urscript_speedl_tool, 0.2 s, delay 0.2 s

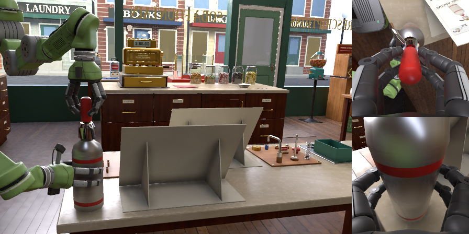R -270 383 922, 46 25 85, 88 0 -47, 86, tips 18 -52 147, 18 50 147, -18 49 147, -18 -52 147. L -267 186 929, 0 100 0, 99 0 -13, 24, tips 19 20 146, 18 -20 147, -18 -20 146, -18 20 146. Base. Camera 493, 1 21 98, 100 -3 0

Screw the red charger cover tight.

speedl(in_tool([0.000, 0.000, 0.000, 0.00, 0.00, 0.00]), a=5) # right
rq_move(111) # right
set_thumb([0.000, 0.000, 0.000]) # right
set_index([0.000, 0.000, 0.000]) # right
set_middle([0.000, 0.000, 0.000]) # right
set_ring([0.000, 0.000, 0.000]) # right
speedl(in_tool([0.000, 0.002, 0.002, 0.00, 0.00, -2.10]), a=5) # left
rq_move(207) # left
set_thumb([0.000, 0.000, 0.000]) # left
set_index([0.000, 0.000, 0.000]) # left
set_middle([0.000, 0.000, 0.000]) # left
set_ring([0.000, 0.000, 0.000]) # left
set_base([0.000, 0.000, 0.00])
